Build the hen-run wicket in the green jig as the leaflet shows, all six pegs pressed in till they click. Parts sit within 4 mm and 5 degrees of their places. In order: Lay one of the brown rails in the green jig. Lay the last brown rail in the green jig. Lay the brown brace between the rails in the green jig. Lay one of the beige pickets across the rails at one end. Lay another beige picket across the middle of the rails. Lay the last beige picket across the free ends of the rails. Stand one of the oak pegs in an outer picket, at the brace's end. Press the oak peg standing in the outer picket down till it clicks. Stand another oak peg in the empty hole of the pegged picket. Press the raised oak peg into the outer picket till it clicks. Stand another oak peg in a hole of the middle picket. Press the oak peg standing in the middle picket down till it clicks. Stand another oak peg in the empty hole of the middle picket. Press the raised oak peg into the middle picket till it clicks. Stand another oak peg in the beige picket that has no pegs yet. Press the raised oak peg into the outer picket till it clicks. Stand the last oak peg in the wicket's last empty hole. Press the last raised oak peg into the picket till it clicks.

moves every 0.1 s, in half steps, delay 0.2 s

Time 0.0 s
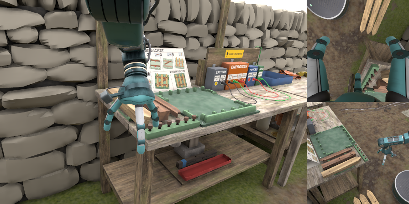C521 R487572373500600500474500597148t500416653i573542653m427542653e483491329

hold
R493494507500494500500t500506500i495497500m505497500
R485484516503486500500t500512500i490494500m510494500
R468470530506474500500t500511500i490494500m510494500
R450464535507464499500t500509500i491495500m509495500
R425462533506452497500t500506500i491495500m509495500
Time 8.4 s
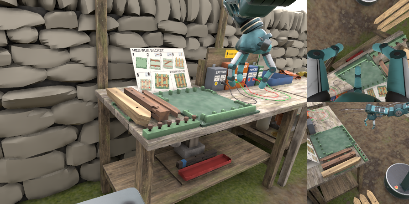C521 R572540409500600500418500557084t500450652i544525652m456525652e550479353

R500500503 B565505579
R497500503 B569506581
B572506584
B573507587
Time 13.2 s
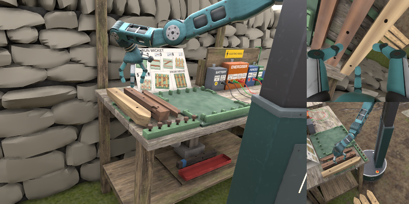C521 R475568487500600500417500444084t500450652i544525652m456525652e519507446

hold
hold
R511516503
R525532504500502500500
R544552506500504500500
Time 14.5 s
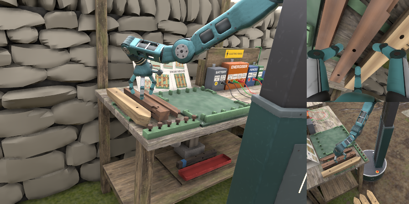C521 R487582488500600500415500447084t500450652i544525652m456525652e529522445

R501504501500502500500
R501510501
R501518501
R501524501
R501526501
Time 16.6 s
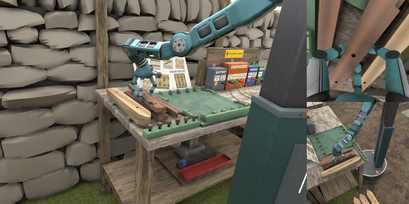C521 R487583494496600499407496463061t500457653i532518651m468518652e527517449

R510480556502564517500i496493499m505493498
R512492551503564519500i496493499m505492498
R511498544503564519500i496492498m504492498
R512502540504564516500i497492498m504492498
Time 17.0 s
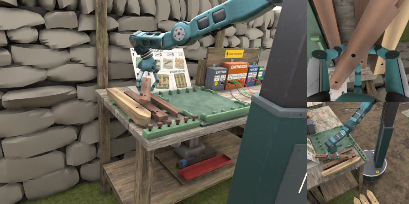C521 R488578505485599503401485505061t500457653i532518652m468518652e528508460

R513500535504566513500i497492498m504492498
R514500530502566511500i497492498m503491498
R519502526501566507500i498492498m503491498
R520502522500566506500i498492499m503491498
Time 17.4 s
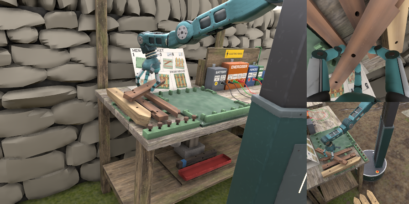C521 R491578513478597514416474548061t500457653i532518651m468518652e533507466

R522498518499566501500i498492499m502491499
R525496515496564501500i498492499m502491499
R528494515493564501500i498492499m502491499
R532496511490566501500i498492499m503491498
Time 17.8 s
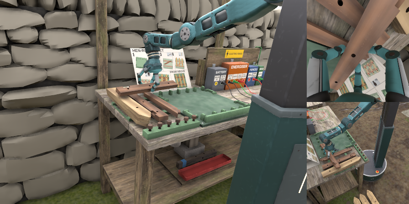C521 R494579517483596522443472578061t500457653i532518651m468518652e537508468

R535494511487566501500i498492499m503491498
R538496509486566502500i498492499m503491498
R541496509486566502500i498492499m503491499
R545498508484566504500i498492499m503491499
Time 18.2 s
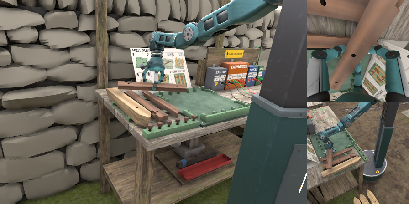C521 R502578520494598521490479597061t500457653i532518652m468518652e541508472

R548494511486566505500i498492499m503491499
R552494509486566505500i498492499m503491498
R556490508486566505500i498492499m503491498
R559488508488566505500i498492499m503491498
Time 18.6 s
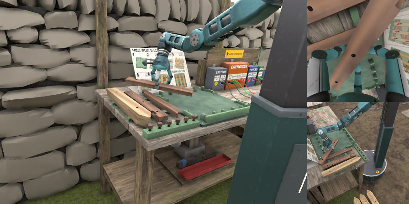C521 R511577522499599512537489592061t500457653i532518652m468518652e549513474

R562486511490568504500i498492498m503491498
R560488515493568501500i498492498m503491498
R556492519494568500500i498492498m503491498
R551496524496568501500t500514497i498492499m503491498
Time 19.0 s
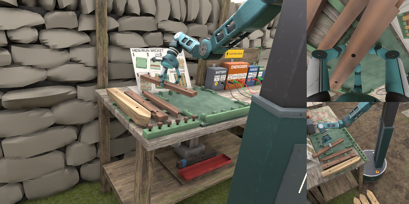C521 R523575524500600504575498566061t500457653i532518652m468518652e560522472

R550496528497568500500i498492499m503491498
R548498529497568500500i498492499m503491498
R547502530500568500500i498492499m502491499
R545506532500568500500i498492499m503491499
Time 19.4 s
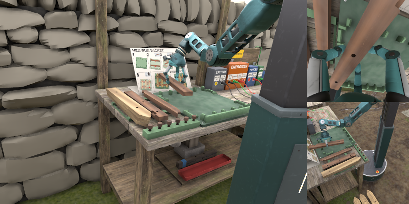C521 R534574529501600501597499523061t500457653i532518651m468518652e568528470

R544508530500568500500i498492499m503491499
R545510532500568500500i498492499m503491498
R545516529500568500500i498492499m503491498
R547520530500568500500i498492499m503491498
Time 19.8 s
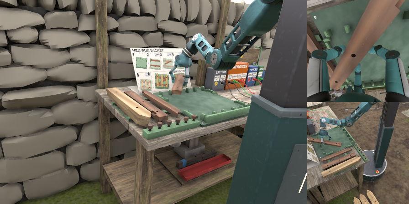C521 R543576535501600500597499475061t500457653i532518652m468518652e573531468

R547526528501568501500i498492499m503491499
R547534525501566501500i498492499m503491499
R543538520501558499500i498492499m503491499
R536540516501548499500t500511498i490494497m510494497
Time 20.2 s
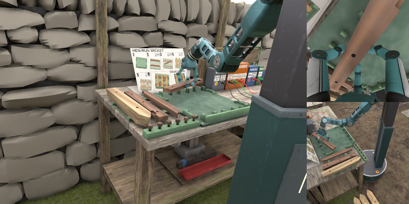C521 R553581541500600499574500432061t500457653i532518652m468518652e576534466

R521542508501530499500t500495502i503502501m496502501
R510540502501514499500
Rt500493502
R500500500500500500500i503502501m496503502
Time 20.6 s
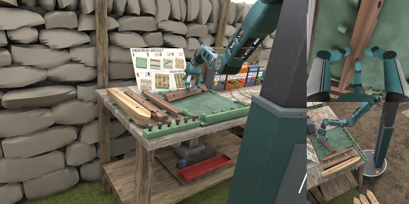C521 R559589544500600500551500414046t500467651i527515651m474515651e578535464

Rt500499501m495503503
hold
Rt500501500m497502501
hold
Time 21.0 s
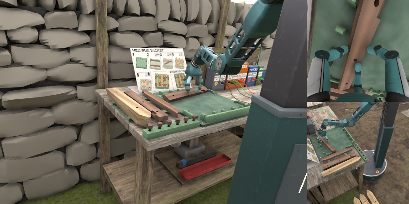C521 R559589544500600500550500414056t500463653i531518652m469518652e578536464

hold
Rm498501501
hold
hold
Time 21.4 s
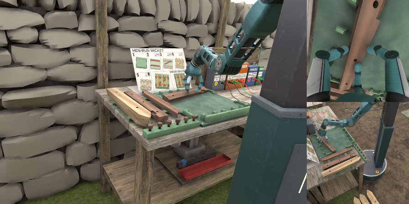C521 R559589544500600500550500414056t500464653i531518652m468519652e578535464

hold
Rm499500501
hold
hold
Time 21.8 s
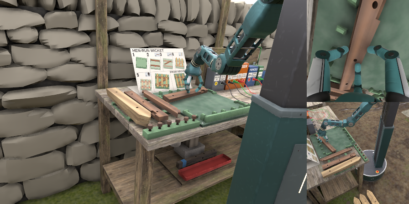C521 R559589544499600500550500414056t500464653i531518652m468519653e578535464

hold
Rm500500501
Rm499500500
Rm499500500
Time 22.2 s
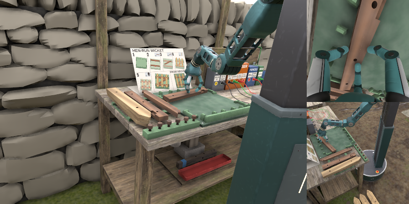C521 R559589544499600500550500414056t500464653i531518652m468519653e578535464

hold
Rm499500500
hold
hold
